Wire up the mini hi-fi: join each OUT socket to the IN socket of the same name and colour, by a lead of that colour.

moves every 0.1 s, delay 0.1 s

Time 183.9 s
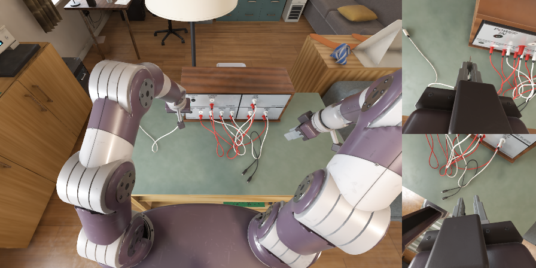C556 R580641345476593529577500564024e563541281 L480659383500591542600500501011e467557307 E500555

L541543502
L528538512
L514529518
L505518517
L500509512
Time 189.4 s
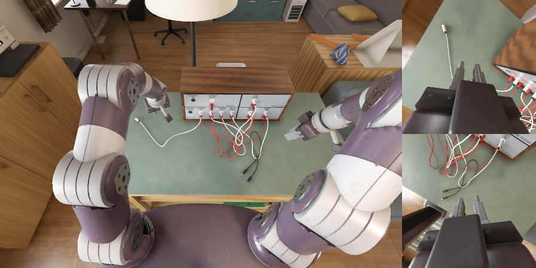C556 R580641345476593529577500564024e564541281 L445660389483591537590499544024e453558310 E500555

L448528513501482501500
L450526519501482501500
L450525521501482501500
L456525519501484501500
L466526513501489501500
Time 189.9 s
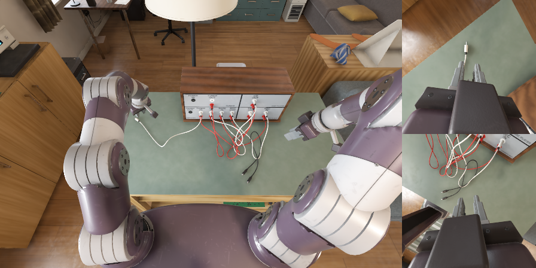C556 R581641345476593529577500564024e564541281 L418674398471591529571500570024e442574321 E500555

L479524507501493501500
L489520502
L496513499501499501500
L499507498501499501500
L499503498
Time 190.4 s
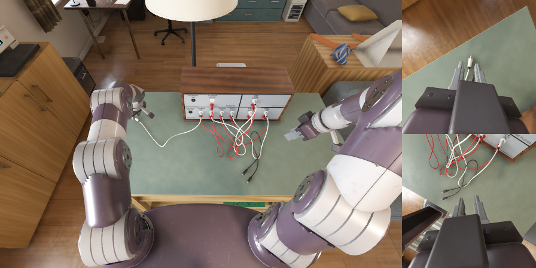C556 R581641345476593529577500564024e564541281 L410684402468591527564500577024e438588327 E500555

hold
hold
hold
L500508498
L500516500
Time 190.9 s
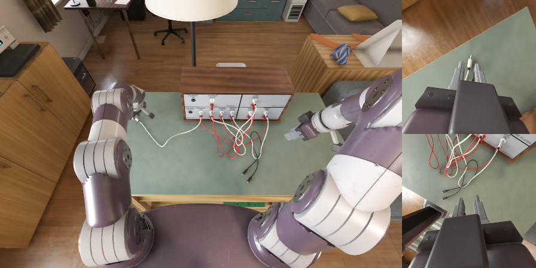C556 R581641345476593529577500564024e564541281 L410686403468591527564500577024e438589328 E500555

L500519500
L500518499
L500514498
L500509496
L500505496
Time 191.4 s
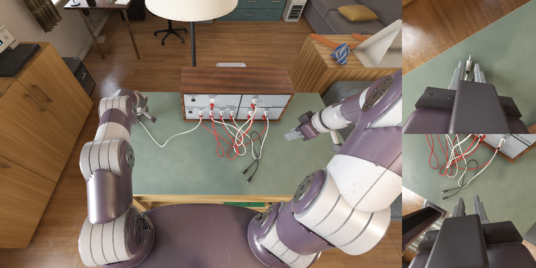C556 R581641345476593529577500564024e564541281 L410694404468591527564500577024e438597329 E500555

L500505496
hold
L499502496
hold
hold
L499502496500499500477
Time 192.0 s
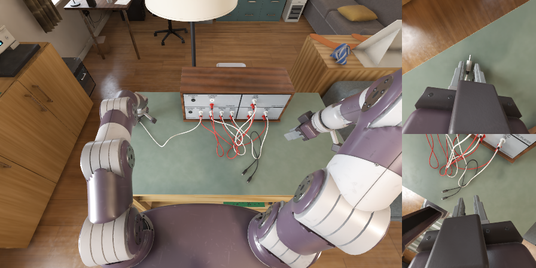C556 R580641345476593529577500564024e564541281 L410696404468591527564500577024e437598330 E500555

hold
hold
L499502495500500501500
L499497495
L501489495500501500500
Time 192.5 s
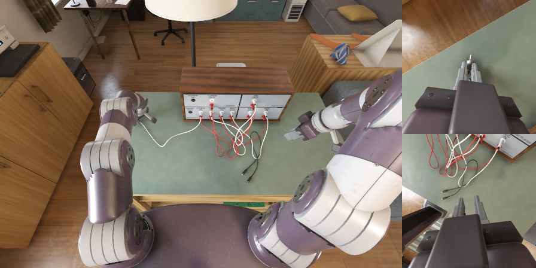C556 R580641345476593529577500564024e564541281 L410695404468591527564500577011e438598330 E500555

L507478494500502500500
L515470492500504500500
L525466490500506501500
L537466487499509501500
L545468486499511500500
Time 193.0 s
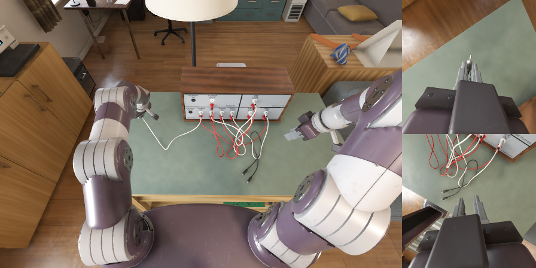C556 R581641345476593529577500564024e564541281 L419682401470590530570500571011e441586326 E500555

L549472485500512500500
L551476484500513500500
Re505508515 L552479484499513500500e524487498
L553481484499513500500
L554482483499513500500
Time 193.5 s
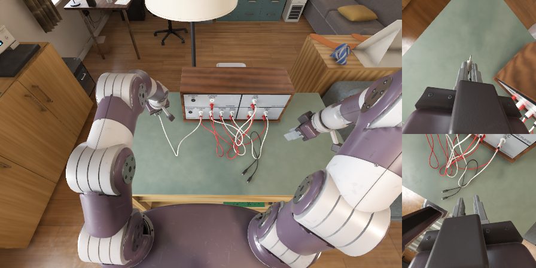C556 R580641345476593529576500564024e563541281 L449668394478591537586500551011e456566316 E500555

L554482483500513500500
L554482483500514500500
L554482483499514499500
L554483484499513499500
L555484485500514500500
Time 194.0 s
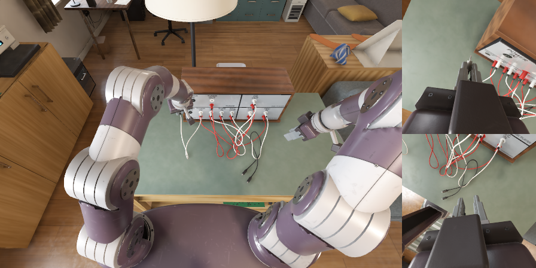C556 R580641345476593529577500564024e563541281 L478658386488591540596500528011e467558308 E500555

L555485486500514500500
L556489490500514499500
L556495497500514499500
L547504506500512500500
L530511517500508500500
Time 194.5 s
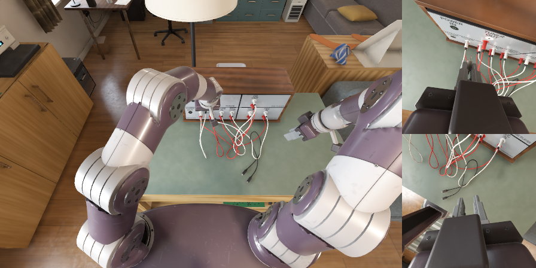C556 R580641345476593529577500564024e563541281 L506653385497591542600501504011e478560306 E500555

L514513520500504499500
L504509517
L499505510
L498502504
hold
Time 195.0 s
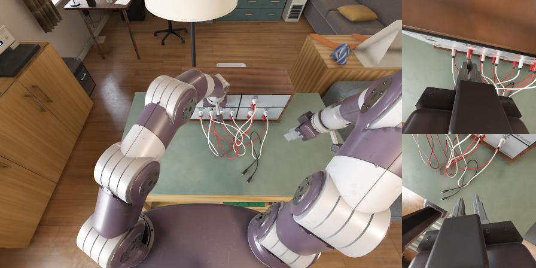C556 R580641345476593529577500564024e563541281 L510657393500591542600500501011e481567311 E500555

hold
L499501498
hold
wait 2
L498500497
L497500497
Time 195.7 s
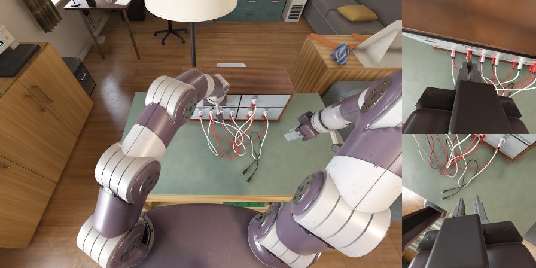C556 R580641345476593529577500564024e563541281 L510658394500591542600500501011e481568312 E500555

L497500497
hold
L498500497
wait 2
L498500501500501500500
L498500504
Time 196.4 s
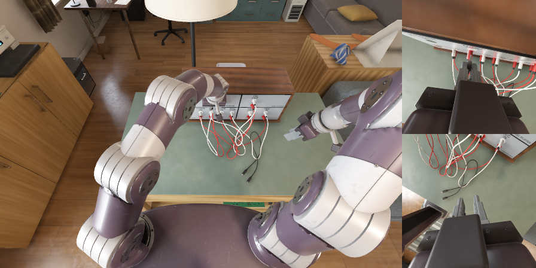C556 R580641345476593529577500564024e563541281 L509657394500591542600500500011e481568312 E500555

L499500504
L499500503
L498500501
L498500500
L499500500
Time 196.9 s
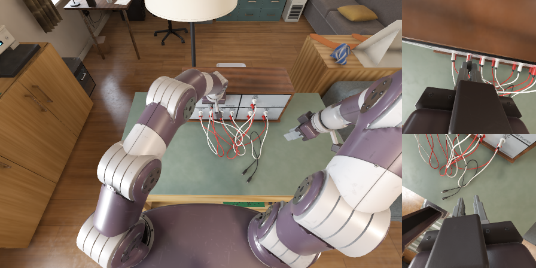C556 R580641345476593529577500564024e563541281 L509657397500591542600500500011e481569313 E500555

L499500501
hold
hold
hold
L498500501
L498500505
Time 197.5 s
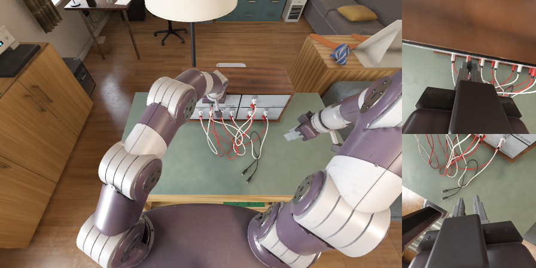C556 R580641345476593529577500564024e563541281 L510657398500591542600500499011e481570314 E500555

L498500507
L498500507
L498500508
L498499508
L498500505
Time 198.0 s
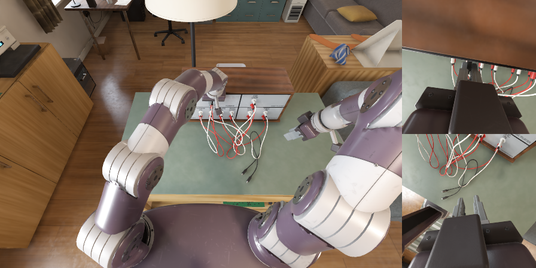C556 R580641345476593529577500564024e563541282 L509657401500592540600500500011e481573317 E500555

hold
L498500501
L498500498
L498500496
hold
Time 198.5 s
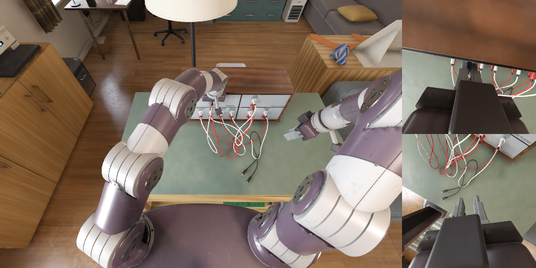C556 R580641345476593529577500564024e563541281 L509657400500591542600500499011e481572315 E500555

L498500496
hold
hold
hold
L498500496500500500513
hold
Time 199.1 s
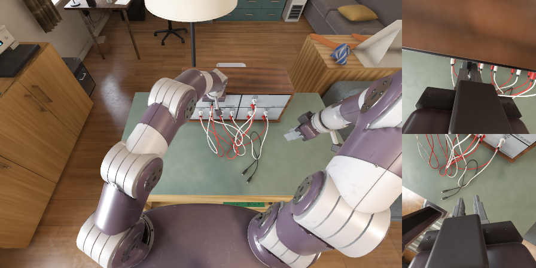C556 R580641345476593529577500564024e563541281 L510658400500591542600500499018e481572315 E500555

hold
R499500498
R497502498500498500500 L498497495
R495504496500495500500 L497491492
R491507494501489501500 L493484485500501500500
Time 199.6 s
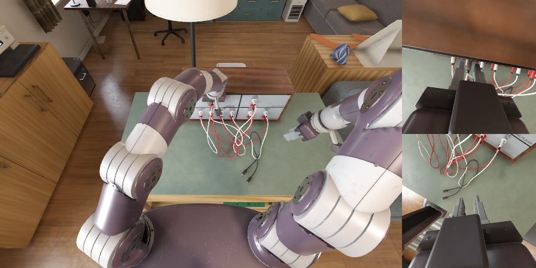C556 R580642345475593528575500566024e563541281 L509656399500591542600500499024e480571315 E500555

R487510492501484501500 L487477476500502500500
R483514490501479500500 L475477469500505500500
R479517489501474500500 L460481466500508501500
R477518488501472501500 L450487466499509501500
R477519488500472501500 L446492467498510500500
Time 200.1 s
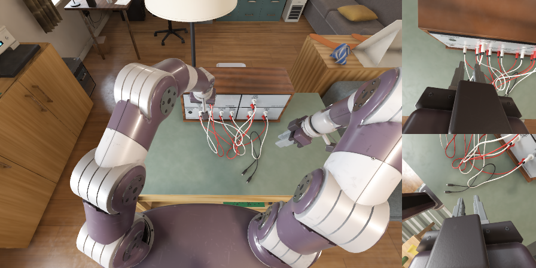C556 R570650340464592516541500591024e565545287 L494645384505591542599500488024e469552301 E500555

R478520488500471501500 L445495469498511500500
R478520488501471501500 L445496471498511501500
R478520487501472501500 L444497471498511501500
R479521487500472501500 L444497471499511500500
R480522488500472501500 L443498472499512500500
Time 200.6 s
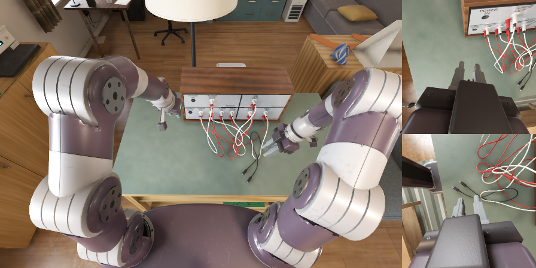C556 R559661335460591495488500599024e564552296 L464643369513591539595500468024e452542289 E500555

R480523488500472501500 L443498473499512500500
R480525488500472501500 L443499472499511501500
R481527489500472501500 L443499472499511501500
R484527490501475501500 L442499472499511501500
R487526491501481500500 L442500472499511501500
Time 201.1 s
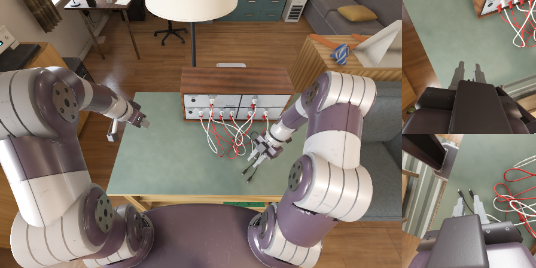C556 R549674330466591475440500580024e559561307 L434641355520592534586500449024e440541281 E500555

R491523493500487500500 L447500474499511501500
R495519495500493500500 L456500478498509501500
R498513498501497500500 L467500483498506502500
R500507499501499500500 L477500488499504502500
R500503498 L486500492
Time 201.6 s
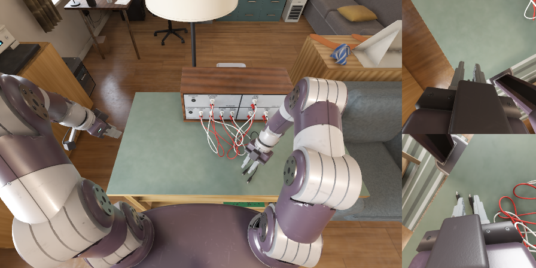C556 R546683328470591470429500571024e557567312 L415641346524592530578500437024e433542279 E500555

L492501495500501500500
R500501498 L496501496500501500500
hold
L500500498
hold
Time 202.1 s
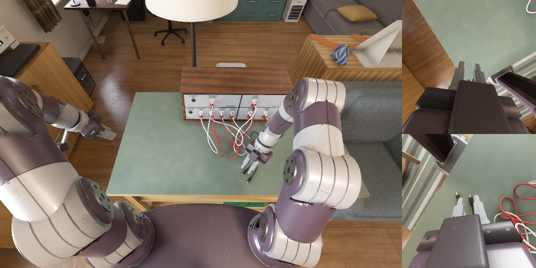C556 R546683328470591470429500571024e557568312 L412641345524593529577500436024e431543279 E500555

hold
R502508501
R504516504500499500500
R504519504
R503519502
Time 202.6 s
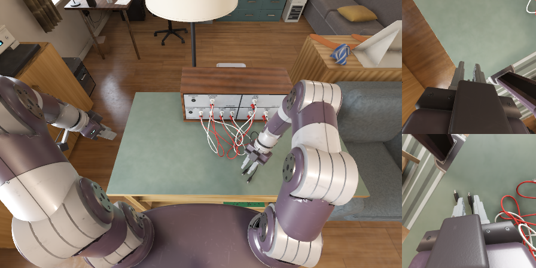C556 R547688330470591470429500570024e558571314 L412641345524593529577500436024e431543279 E500555

R501515500
R500510499
R500507498
R500506499
hold
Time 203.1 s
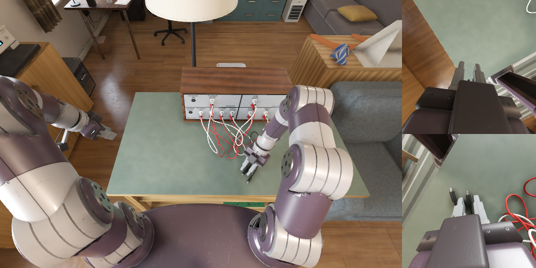C556 R548694330470591470429500570023e559577317 L412641345524593529577500436024e431543279 E500555

R500502498
hold
hold
R500502498500500500477
hold
R500502498
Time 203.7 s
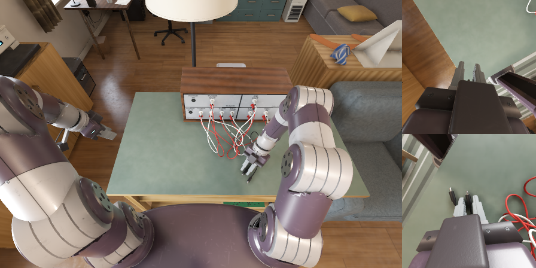C556 R548694331470591470428500570011e559577317 L412641345524593529577500436024e431543279 E500555

hold
R500497498
R499489498501501500500
R496479501502504499500
R492470503502508497500
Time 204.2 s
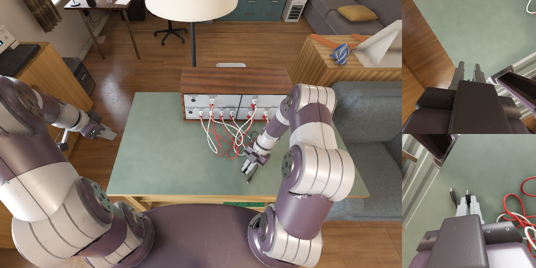C556 R547689331470591472430499572010e558573314 L412641345524593529577500436024e430543279 E500555

R486466507503513496500
R481464512505517494500
R478465514505521493500
R476469515504523493500
R475473516503523493500
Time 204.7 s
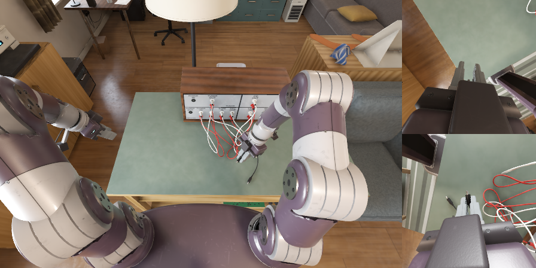C556 R537671338476596489458500591010e548556303 L412641345524593529577500436024e431543279 E500555

R475475517502524492500
R476478517502524492500
R476481517501525493500
R475483518501526494500
R475485518500526495500
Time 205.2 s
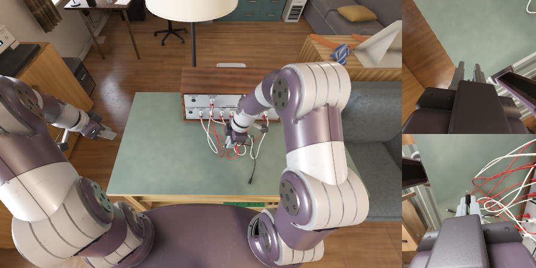C556 R523659348487599501503500600010e537549298 L412641345524593529577500436024e431543279 E500555

R476487518500526496500
R476489518499527497500
R476492519500527499500
R475496519500527500500
R476499518501527502500
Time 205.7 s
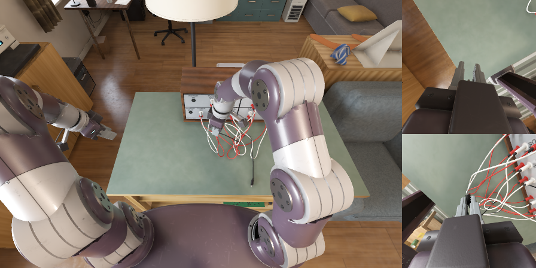C556 R509653359494600504550500586010e529550301 L412641345524593529577500436024e431543279 E500555

R477502518503527503500
R477505518504527504500
R477508517505527505500
R479511518507526505500
R480514518509525505500
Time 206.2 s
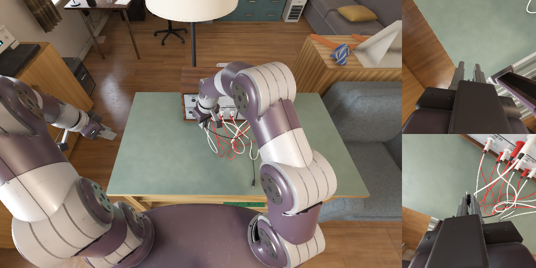C556 R497656370491599515586500552010e523556306 L412641345524593529577500436024e431543279 E500555

R481517519511525505500
R481520520512524504500
R482524522512522503500
R484529525511521502500
R487529526509517502500
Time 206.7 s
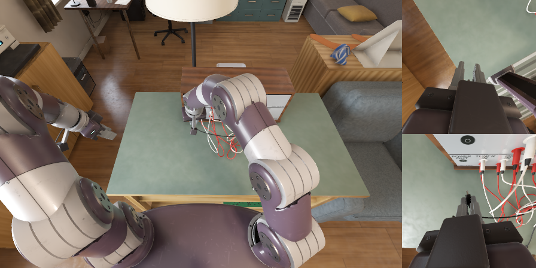C556 R486668383496593536599500511010e513568311 L412641345524593529577500436024e431543279 E500555

R493525526507511501500
R498518523505506500500
R501511517
R502506510
R503502504
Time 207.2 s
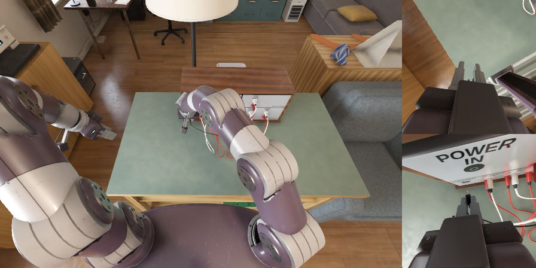C556 R483676394500591542600500500010e510581317 L412641345524593529577500436024e431542279 E500555

R503500500
R502500498
hold
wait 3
R503500498
hold
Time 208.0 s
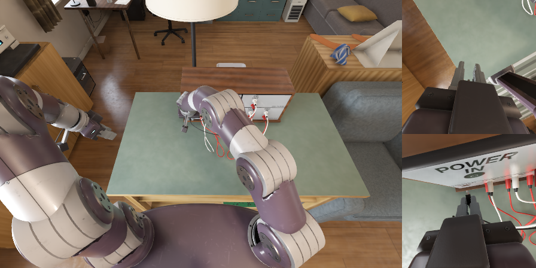C556 R483676395500591542600500500010e510582317 L412641345524593529577500436024e431542279 E500555

hold
hold
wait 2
R501501501
R501503504
R501502504
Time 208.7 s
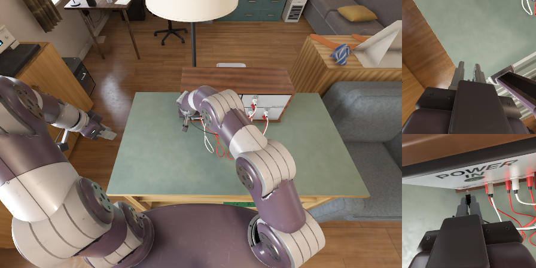C556 R483677397500591542600500500010e510583318 L412641345524593529577500436024e431542279 E500555

R501500503
R502500501
R502500500
R502500501
R502500502
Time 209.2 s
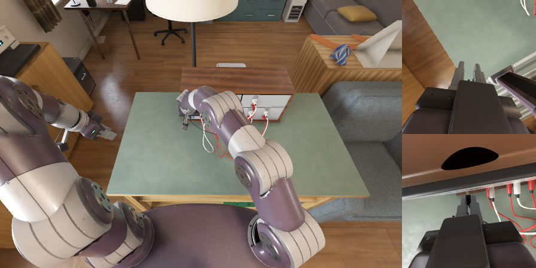C556 R483677399500591542600500500010e510585320 L412641345524593529577500436024e431543279 E500555

hold
hold
hold
R503499501
hold
R502499502
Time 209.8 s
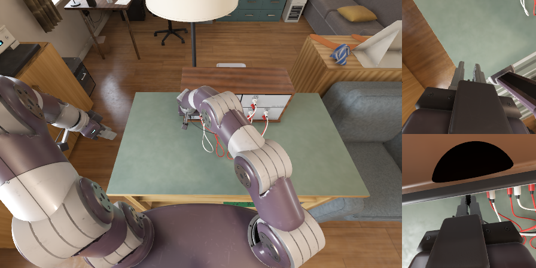C556 R483677400500591541600500501010e510585320 L412641345524593529577500436024e431543280 E500555

R502499503
hold
hold
R502499498
R503499495
